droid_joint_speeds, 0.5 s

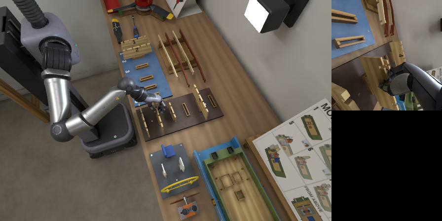R joints 144 114 41 127 -133 -75 10, 401 -405 66, -2 -38 -92, 100 3 -3, 1, tips 14 34 104, 18 48 103, 4 47 102, -10 55 102. Torso joints 767. Base. Camera 333 -822 843, 12 46 -88, 95 -32 -4

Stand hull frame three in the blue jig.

[0.08, -0.11, 0.20, 0.01, 0.23, -0.20, -0.05, 0.99, 0.000, 0.000, 0.000, 0.000, 0.000, 0.000, 0.000, 0.000, 0.000, 0.000, 0.000, 0.000, 0.000, 0.000, 0.000, 0.000]
